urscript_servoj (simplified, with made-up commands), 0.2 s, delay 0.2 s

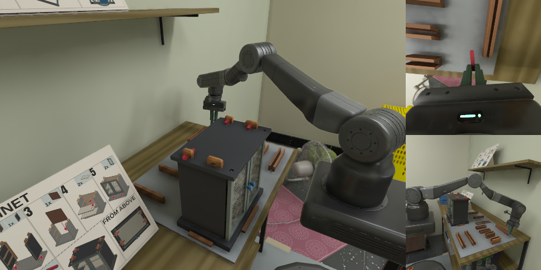R joints 24 79 28 7 77 54, 704 -333 61, -2 14 -99, 98 18 0, 7. Torso joints 539. Base. Camera 146 674 614, 46 -75 -48, -85 -52 -2
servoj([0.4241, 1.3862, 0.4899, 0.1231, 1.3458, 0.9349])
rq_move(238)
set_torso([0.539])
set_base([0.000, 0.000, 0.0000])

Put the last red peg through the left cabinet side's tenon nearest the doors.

servoj([0.3615, 1.1575, 0.8227, 0.1368, 1.2409, 1.0077])
rq_move(254)
